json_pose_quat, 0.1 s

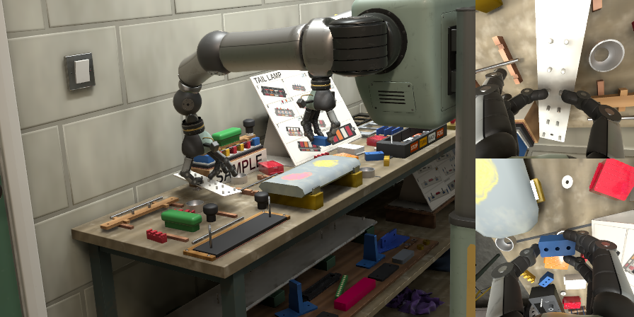R 509 -348 112, 1 0 -100, 99 -16 1, 52, tips 0 -32 145, 23 22 145, 0 38 147, -23 21 144. L 653 43 56, -5 -15 -99, 33 93 -16, 19, tips 0 19 129, 23 -81 143, 0 -17 131, -23 -81 144. Base. Camera -563 1442 585, 60 -76 -25, -79 -60 -6
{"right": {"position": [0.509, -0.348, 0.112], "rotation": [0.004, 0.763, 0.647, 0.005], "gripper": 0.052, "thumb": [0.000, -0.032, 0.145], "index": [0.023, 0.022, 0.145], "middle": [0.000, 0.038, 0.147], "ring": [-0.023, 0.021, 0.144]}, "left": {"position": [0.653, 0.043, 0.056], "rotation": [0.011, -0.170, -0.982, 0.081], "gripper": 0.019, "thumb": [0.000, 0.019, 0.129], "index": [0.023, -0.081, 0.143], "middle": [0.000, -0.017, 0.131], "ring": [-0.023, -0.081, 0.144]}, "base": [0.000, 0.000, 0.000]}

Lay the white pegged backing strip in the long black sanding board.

{"right": {"position": [0.508, -0.347, 0.112], "rotation": [0.004, 0.762, 0.647, 0.004], "gripper": 0.038, "thumb": [0.000, -0.019, 0.142], "index": [0.023, 0.021, 0.145], "middle": [0.000, 0.017, 0.142], "ring": [-0.023, 0.021, 0.145]}, "left": {"position": [0.626, 0.075, 0.071], "rotation": [0.017, -0.244, -0.967, 0.074], "gripper": 0.004, "thumb": [0.000, 0.012, 0.126], "index": [0.023, -0.079, 0.144], "middle": [0.000, -0.008, 0.127], "ring": [-0.023, -0.079, 0.144]}}
